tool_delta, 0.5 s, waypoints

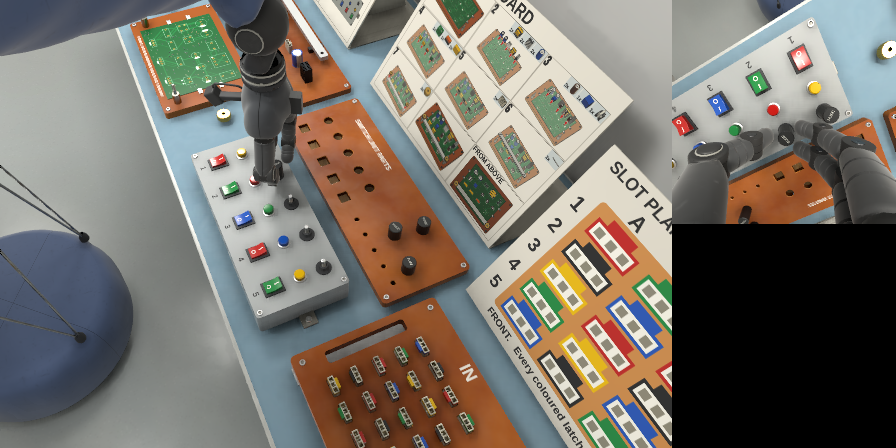R -93 698 588, 0 100 1, 13 -1 99, 25, tips 0 -25 177, 15 23 178, -15 23 178. Base. Camera 779, 1 83 56, 100 -1 0

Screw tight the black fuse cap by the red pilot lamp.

R498502499500500393501t500500500i500500500m500501500 B500500500
